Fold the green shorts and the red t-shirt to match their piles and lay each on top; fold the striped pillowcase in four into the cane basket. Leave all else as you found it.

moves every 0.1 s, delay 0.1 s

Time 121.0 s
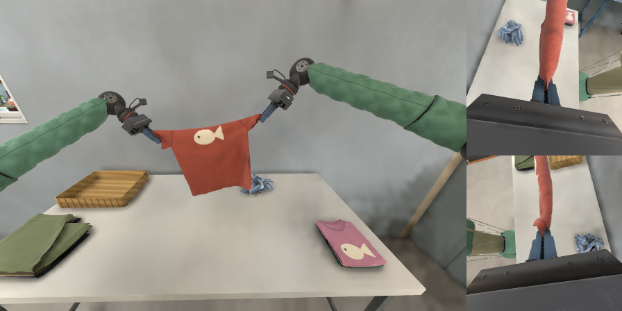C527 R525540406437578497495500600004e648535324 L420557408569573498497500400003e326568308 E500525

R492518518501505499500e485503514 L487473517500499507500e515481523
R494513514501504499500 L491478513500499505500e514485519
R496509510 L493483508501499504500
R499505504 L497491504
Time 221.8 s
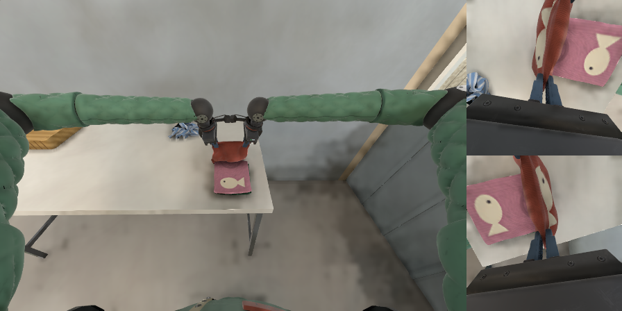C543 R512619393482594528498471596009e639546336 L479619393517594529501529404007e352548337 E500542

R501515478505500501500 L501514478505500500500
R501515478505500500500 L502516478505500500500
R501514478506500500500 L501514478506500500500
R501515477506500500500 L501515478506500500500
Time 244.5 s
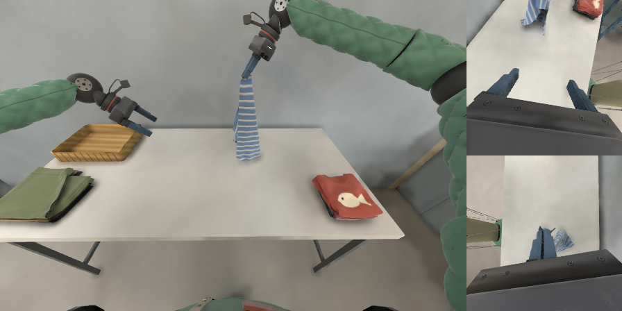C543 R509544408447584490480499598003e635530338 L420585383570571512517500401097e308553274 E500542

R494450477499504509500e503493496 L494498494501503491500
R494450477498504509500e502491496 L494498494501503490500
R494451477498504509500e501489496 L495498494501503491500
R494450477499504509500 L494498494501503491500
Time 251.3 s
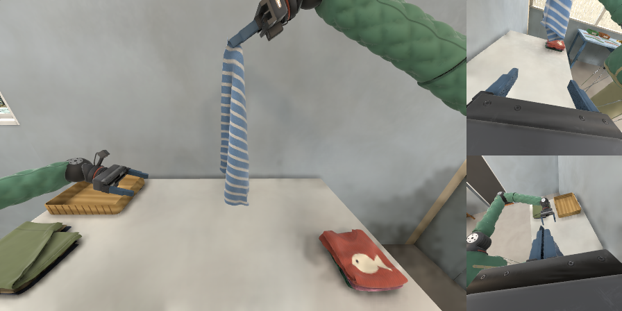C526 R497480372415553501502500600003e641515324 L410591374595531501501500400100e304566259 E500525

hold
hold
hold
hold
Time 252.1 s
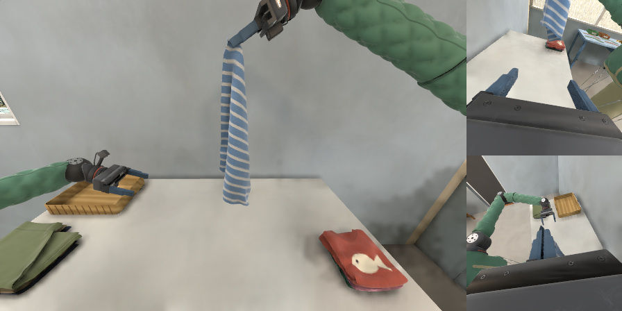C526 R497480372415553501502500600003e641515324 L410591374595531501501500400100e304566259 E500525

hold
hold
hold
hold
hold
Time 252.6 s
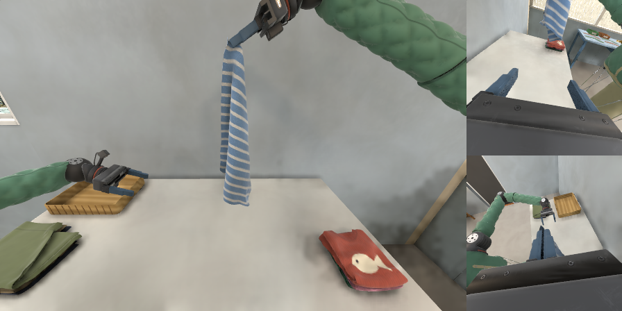C526 R497480372415553501502500600003e641515324 L410591374595531501501500400100e304566259 E500525

hold
hold
hold
hold
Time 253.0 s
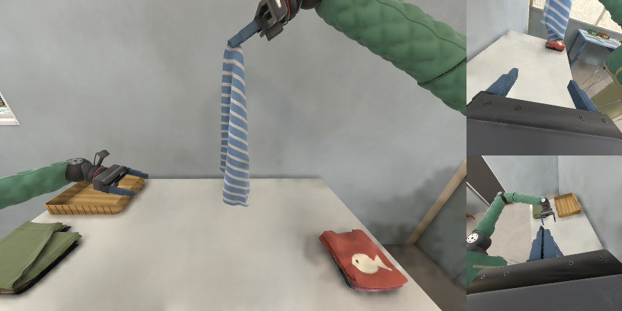C526 R497480372415553501502500600003e641515324 L410591374595531501501500400100e304566259 E500525

hold
hold
hold
hold
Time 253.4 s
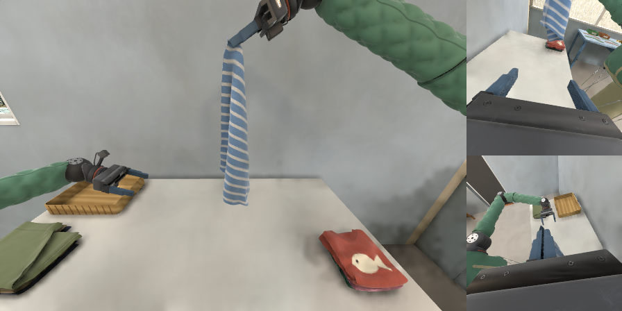C526 R497480372415553501502500600003e641515324 L410591374595531501501500400100e304566259 E500525

hold
hold
hold
hold
L508496504500502499497
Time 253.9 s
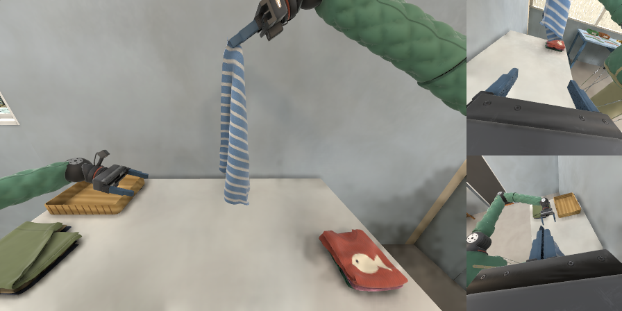C526 R497480372415553501502500600003e641515324 L410591374595531501501500400100e304566259 E500525

L516493511500504497492
L526491518500505496500
L532489522500507495494
L538488523500508493500
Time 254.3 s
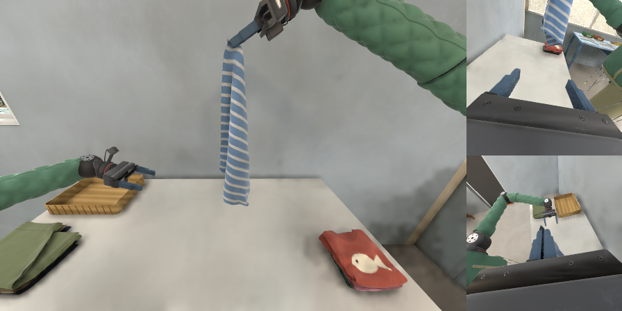C526 R497480373415553501502500600003e641516324 L417589380596527496496500400086e306567267 E500525

L542487522499509492494e521523554
L544488518499509493500e525535553
L545490514499508493493e527543548
L546491510499507493500e530546545
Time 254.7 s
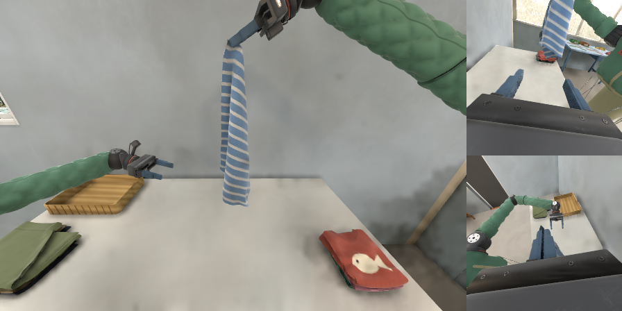C526 R497480372415553501502500600003e641515323 L434585388597517483483500401073e314575286 E500525

L546492508499506495494e533548542
L547492506499506495500e537551540
L549493504499506495495e541552539
L544495503499505496500e541549534
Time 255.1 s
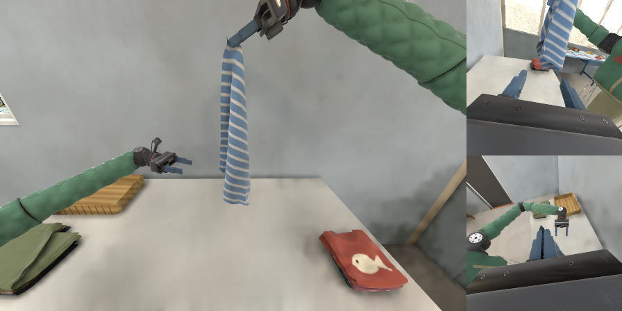C526 R497480372415553501502500600003e641515323 L453582392596509473473500404062e326594302 E500525

R501498498 L540495502500504496500e541545529
L531496500500503497500e536538522
L522497498500503498500e530530517
L512498498e519518511
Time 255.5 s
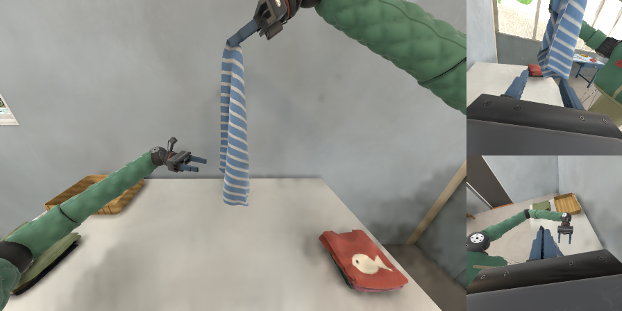C526 R496480372415553501502500600003e640515323 L467581392595505468468500405062e340611312 E500525

L505498498500500500497
hold
L500498499500500500500
L500499499
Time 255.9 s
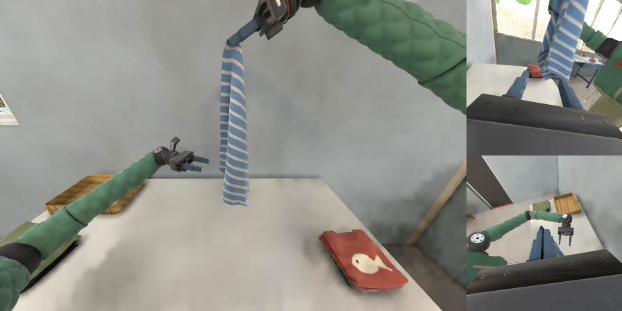C526 R496480372415553501502500600003e640515323 L469581392594504467467500405059e344615314 E500525

hold
hold
hold
hold
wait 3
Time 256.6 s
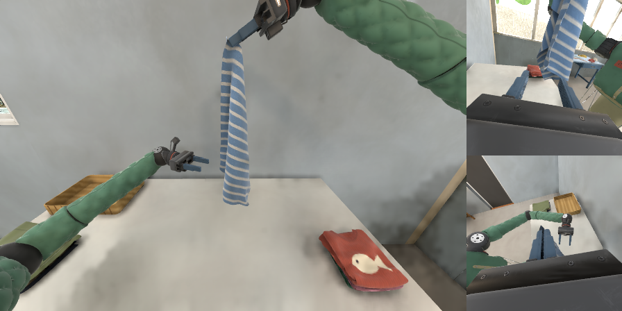C526 R496480372415553501502500600003e640515323 L469581392594504467467500406059e344615314 E500525

L508501498500502500497
L516504497500505500500
L524506496500507500494
L529506495500508500491
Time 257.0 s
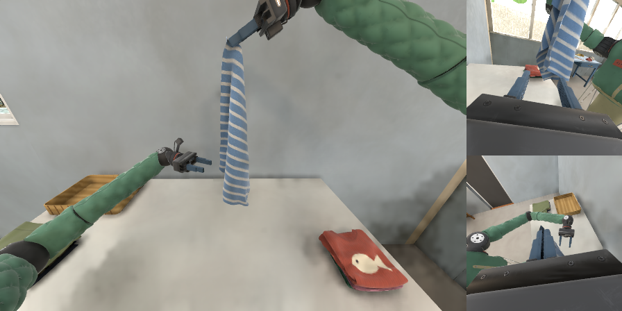C526 R496480372415553501502500600003e641515323 L473582392593504463463500407050e347616316 E500525

L530505492500507500500e525506520
L529502490500505500500e521504517
L526500487e516504512
L522499486500501500486
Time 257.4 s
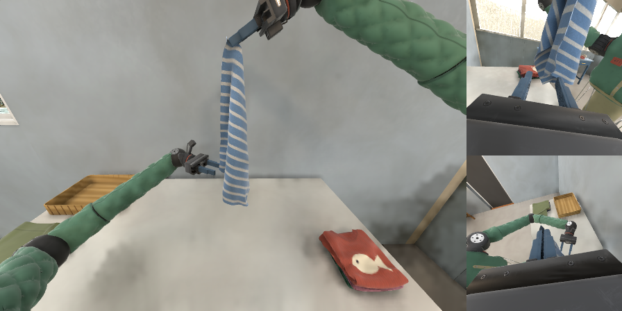C526 R496480372415553501502500600003e640515323 L486584388589504454454500411047e356619323 E500525

L514499490
L507499495500500500484
L503498498
hold
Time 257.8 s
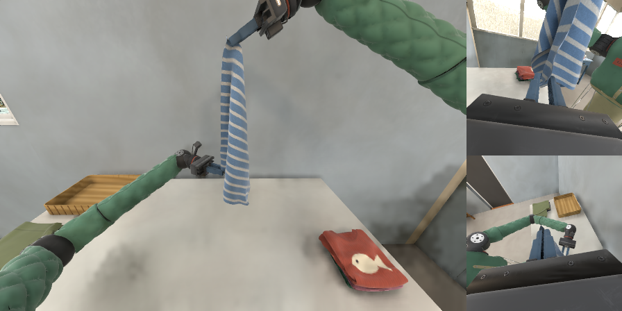C526 R496480372415553501502500600003e640515323 L490585385589504454454500411017e357620324 E500525

hold
L500499498500500500491
hold
L500499498500500500497
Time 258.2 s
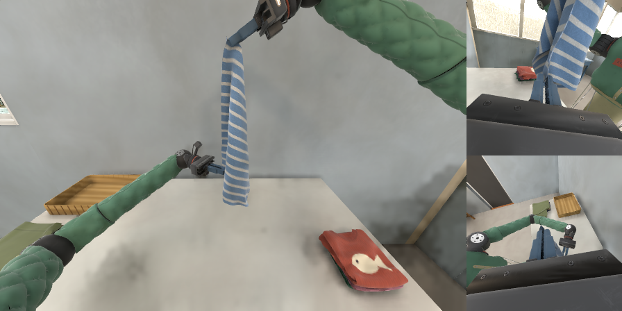C526 R496480372415553501502500600003e640515323 L490585385589504454454500411006e357620324 E500525

L500498499
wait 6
L500499499
hold
hold
hold
hold
hold
R506503499500501499500 L493499498502499503500
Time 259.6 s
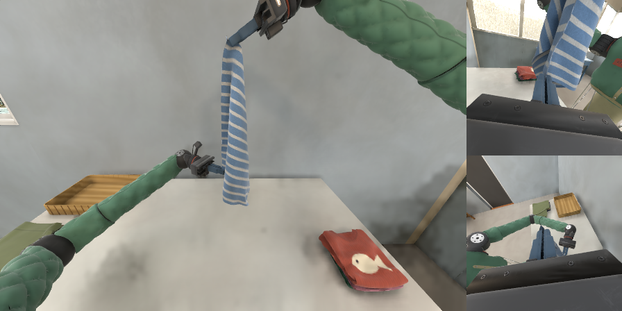C526 R496480372415553501502500600003e640515323 L490585385589503454454500411002e357620324 E500525

R513507501500501497500 L485500497503497506500
R520513503500500495500 L476500496505495509500e478481491
R525518504500500493500 L469500496505494512500e472474488
R531523505500500493500 L463497498506493514500e470470486
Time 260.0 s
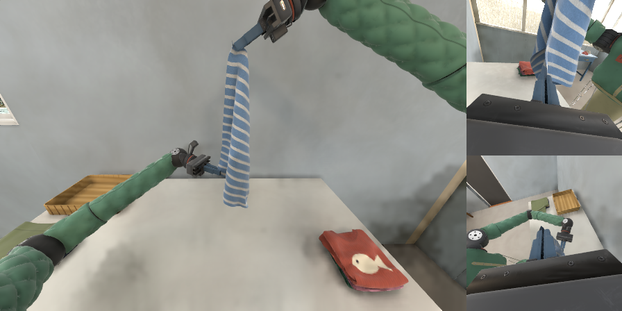C526 R501483372417556502502500600003e643516321 L485585385590512458458500409002e351615321 E500525

R536527506500500492500 L459496499506493515500e471469485
R539530507500500492500 L458493500505493516500e472467485
R538531507500500492500 L459490501505493516500e476467487
R535534508500500492500 L461487502505493516500
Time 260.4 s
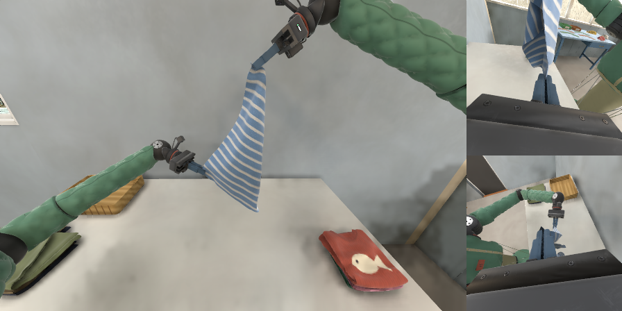C526 R515495375424565502502500600003e650521317 L469584385589533469467500406002e337602314 E500525

R530535508500500492500e511514494 L466486502504494515500
R528537509500500492500e510514495 L468483503503494514500
R527539510500500493500e509515496 L470480504503493514500
R522541510500500493500e506515499 L475478505503493514500
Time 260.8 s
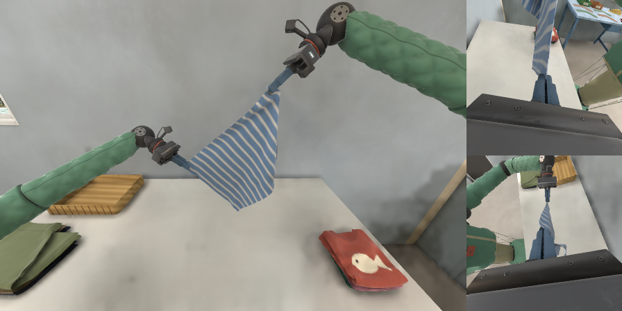C526 R528510379431573502502500600003e657527312 L453579387582554480476499403002e328589308 E500525

R519543511500500492500e505516500 L477476506503494515500
R515543511500500492500e501515504 L482475506502494515500
R512543512500500493500e499512505 L485475506502494514500
R509542512500500494500 L488475507502494513500
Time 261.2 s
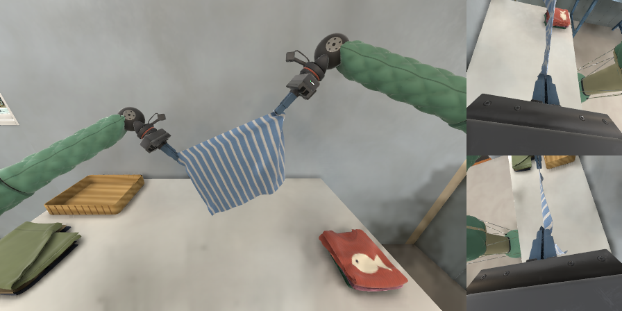C526 R536528384439579501502500600003e660533310 L444570390571570489486499401002e326578308 E500525

R507542513500501493500 L489474507501494514500
R505538512500501494500 L492476507501495513500
R504534510500500494500e495509509 L494478506501495511500
R504526507501500496500e495505507 L496483505501496508500
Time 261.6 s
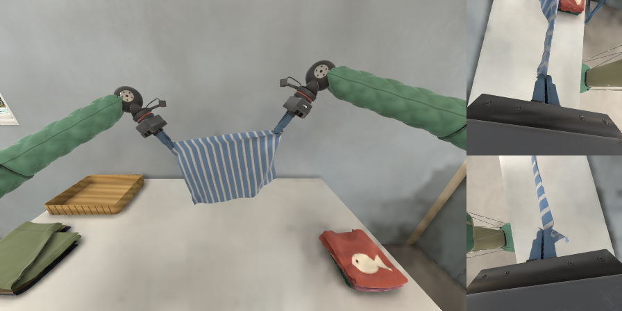C526 R539546390446584501502500600002e661538312 L439560393557582496494500400002e329568312 E500525

R502518504501500497500 L498487503501498505500
R501508502 L499492500501499503500
R501501500 L499496499
hold
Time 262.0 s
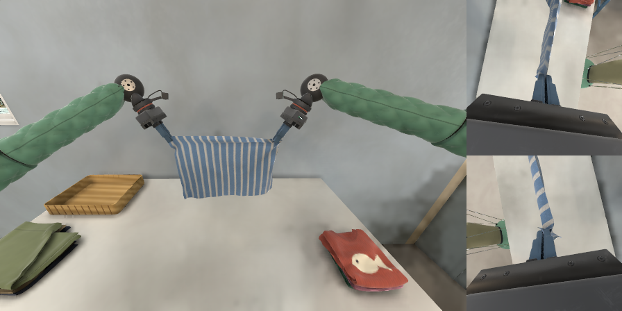C526 R539555392449586501502500600002e660539312 L438555395550587499498500400002e331564315 E500525

hold
hold
hold
hold
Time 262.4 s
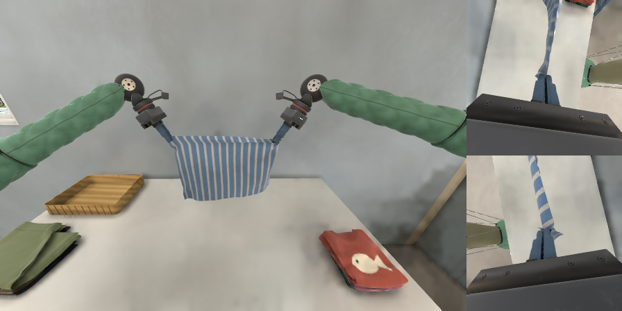C526 R539555393450586501502500600002e660540312 L438555395549587499498500400002e331564315 E500525

hold
hold
hold
hold
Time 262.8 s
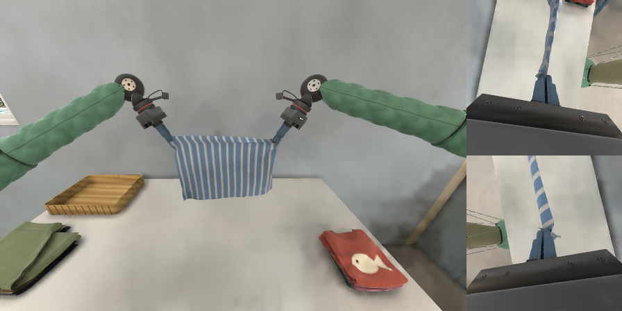C526 R539555393450586501502500600002e660540312 L438555395549587499498500400002e331564315 E500525

hold
hold
hold
hold
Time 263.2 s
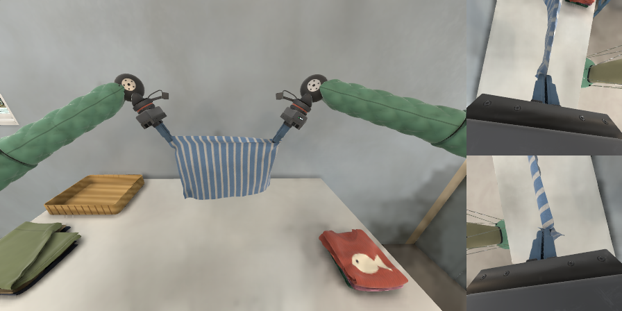C526 R539555393450586501502500600002e660540312 L438555395549587499498500400002e331564315 E500525

hold
hold
hold
hold
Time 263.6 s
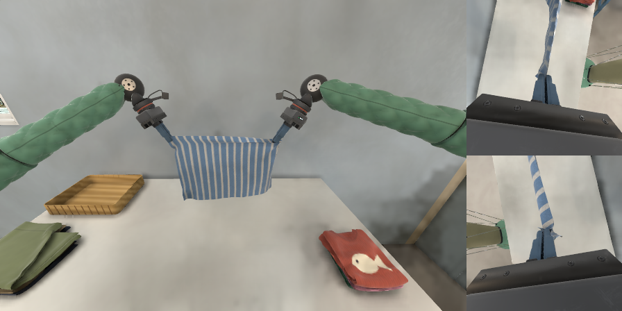C526 R539555393450586501502500600002e660540312 L438555395549587499498500400002e331564315 E500525

hold
hold
hold
hold
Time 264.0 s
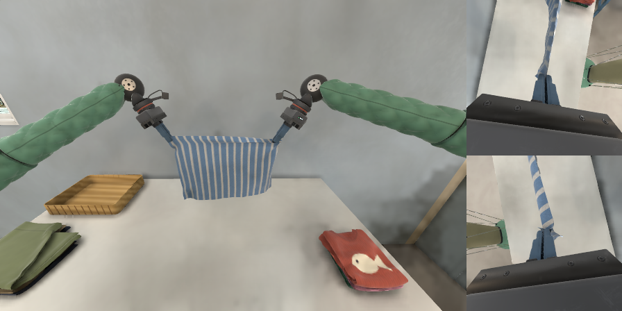C526 R539555393450586501502500600002e660540312 L438555395549587499498500400002e331564315 E500525

hold
hold
hold
hold
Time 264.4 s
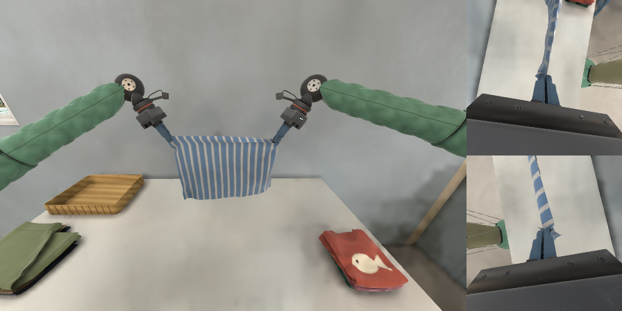C526 R539555393450586501502500600002e660540312 L438555395549587499498500400002e331564315 E500525

hold
hold
hold
hold
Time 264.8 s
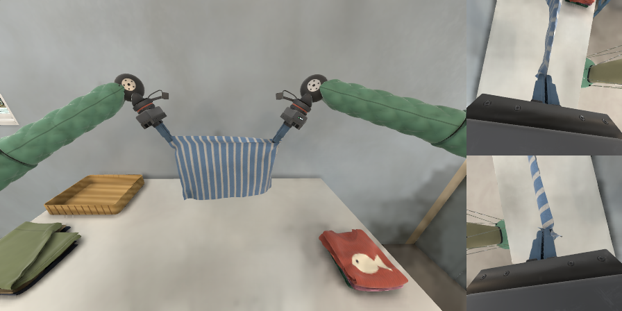C526 R539555393450586501502500600002e660540312 L438555395549587499498500400002e331564315 E500525

hold
hold
hold
hold
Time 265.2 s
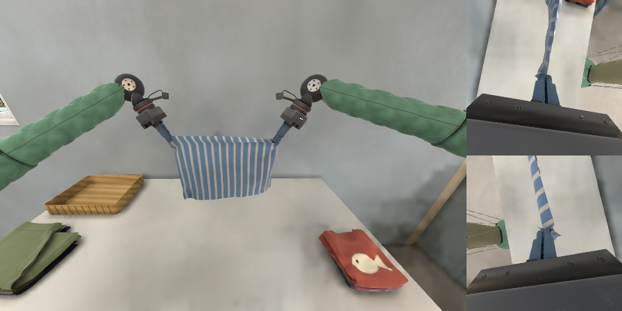C526 R539555393450586501502500600002e660540312 L438555395549587499498500400002e331564315 E500525

R501501508500501499500 L499502508500500500500
R501505519500501498500 L499506519500500501500
R501511531500500497500 L500512531500500502500e516502519
R501515538500500497500 L501516538500500503500
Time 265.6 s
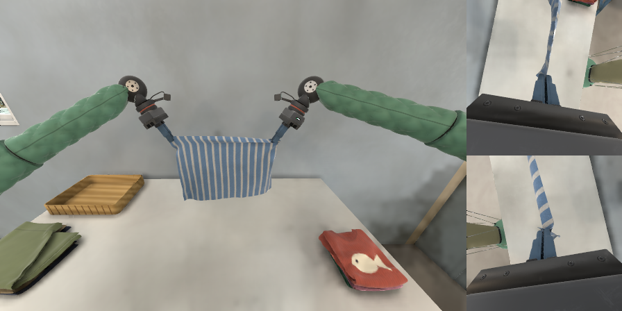C526 R539557398451587501502500600002e659540315 L438557400549587499498500400002e332564318 E500525

R501518542500500497500 L500519542500500503500
R501519542500501496500e474505526 L501520542500500503500
R501519540501501496500e473504526 L500521540501500504500
R501519537501501496500e474504524 L500521537501500504500
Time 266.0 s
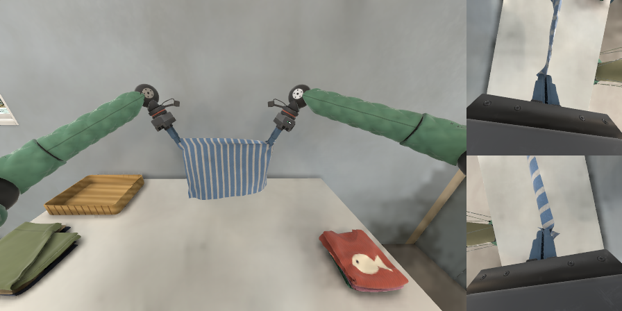C527 R540565415455589500502501600002e651542323 L438565417545589498498499400002e340565325 E500525

R501520533501500496500e475505522 L500520533501500504500
R501521530501500496500 L501522530501500503500
R501522527501501496500 L501523527501500503500
R500522524501501496500 L501523524501500504500e520504516
